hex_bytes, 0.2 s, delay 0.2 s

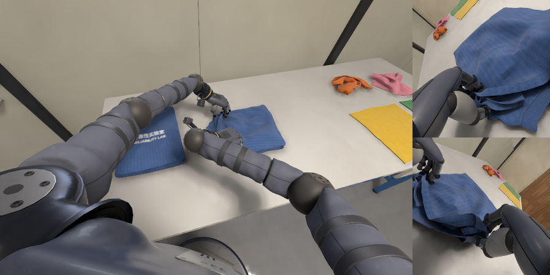R 93 547 387, 24 96 15, 81 -28 52, 2, tips 16 43 122, 22 59 125, 4 60 125, -13 55 122, -28 57 109. L 69 592 594, 6 100 0, -100 6 -7, 22, tips 15 -28 125, 21 -65 125, 4 -65 126, -12 -64 122, -27 -67 109. Base. Head 25 52. Camera 1417, 0 79 61, 100 0 0

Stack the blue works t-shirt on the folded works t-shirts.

800800800800800800FFF8008008008008008008008008008008008008008008007FA82B7FA7D48017FF9CD80081F7FF7FF7D57FA8017DA7FB8007D18008007D5800800800800800800
